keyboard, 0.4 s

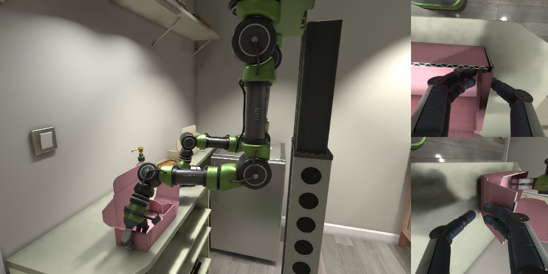R -150 466 953, -35 69 -63, -15 -71 -69, 13, tips 0 -16 146, 12 15 146, -12 14 146. L -243 523 675, -14 99 3, -35 -2 -94, 11, tips 0 15 142, 12 -13 142, -12 -14 145. Base. Camera 540, 0 23 97, 100 0 0

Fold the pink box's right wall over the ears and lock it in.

R> a9 r19 s48 L> a1 thumb 0 -1 1 index 0 -3 2
